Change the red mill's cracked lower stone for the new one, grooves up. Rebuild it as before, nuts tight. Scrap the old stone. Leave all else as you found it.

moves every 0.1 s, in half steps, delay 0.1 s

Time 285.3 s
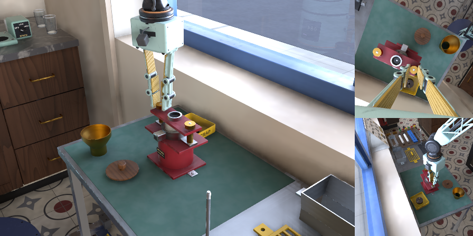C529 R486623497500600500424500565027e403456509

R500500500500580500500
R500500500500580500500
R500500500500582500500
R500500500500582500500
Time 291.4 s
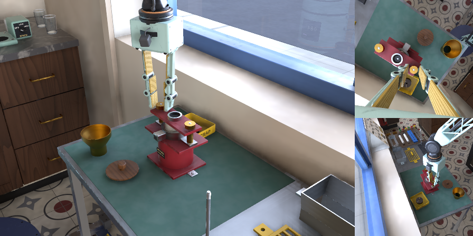C529 R486624497500600500410500543039e403456509

R500500500500420500500
R500500500500418500500
R501500498500418500500
R500500500500432500461
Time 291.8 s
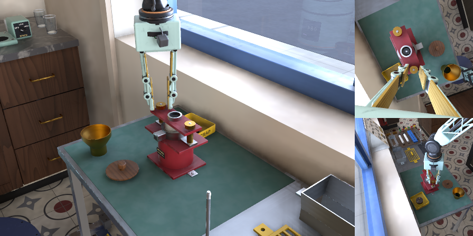C529 R486624497500600500401500484039e403456509

R500500500500458500500
R500500500500482500500
hold
R500500500500500500500
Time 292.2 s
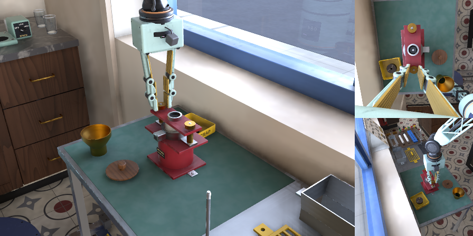C529 R486624497500600500410500457029e403456509

hold
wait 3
R500500500500534500500
R500500500500570500500
R500500500500584500500
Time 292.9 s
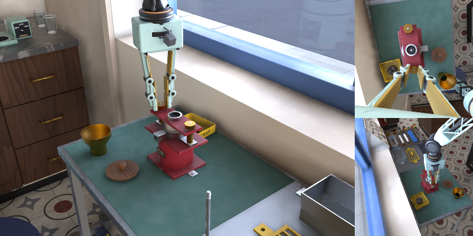C529 R486624497500600500404500473029e403456509

R500500500500584500500
R500500500500584500500
R500500500500584500500
R500500500500584500500
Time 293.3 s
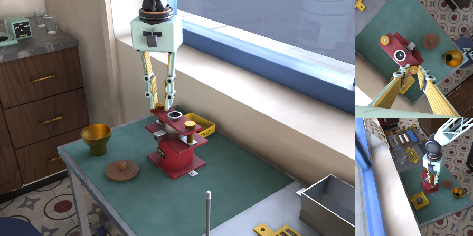C529 R486624497500600500406500535029e403456509

R500500500500584500500
R500500500500586500500
R500500500500586500500
R500500500500584500500
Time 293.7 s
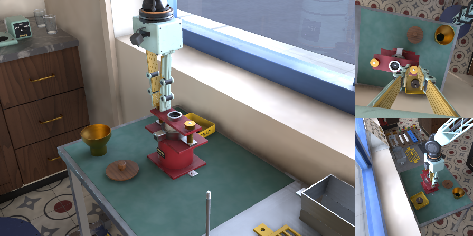C529 R486624497500600500445500584029e403456509

R500500500500584500500
R500500500500584500500
R500500500500584500500
R500500500500584500500
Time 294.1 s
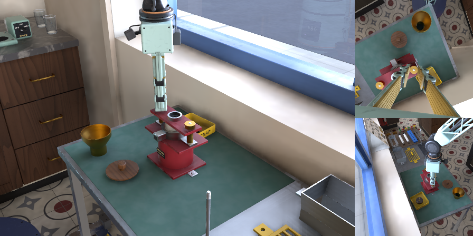C529 R486624497500600500505500600029e403456509

R500500500500584500500
R500500500500584500500
R500500500500582500500
R500500500500570500500
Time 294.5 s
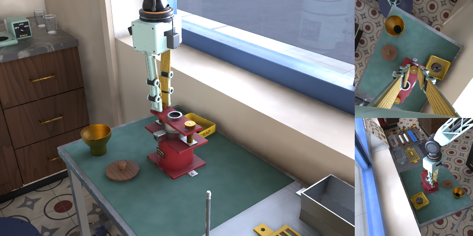C529 R486624497500600500562500578029e403456509

R500500500500556500500
R500500500500548500500
R500500500500546500500
R500500500500548500500
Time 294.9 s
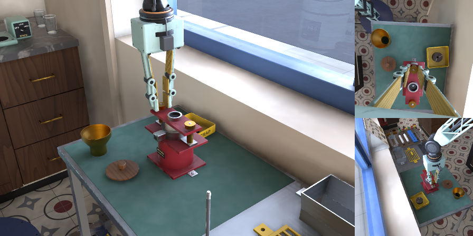C529 R486624497500600500589500546029e403456509

R500500500500548500500
R500500500500548500500
R500500500500546500500
R500500500500546500500
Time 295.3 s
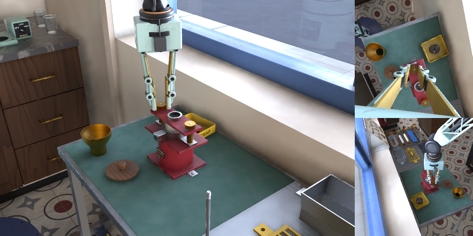C529 R486624497500600500599500512029e403457509

R500500500500548500500
R500500500500548500500
R500500500500546500500
R500500500500536500500
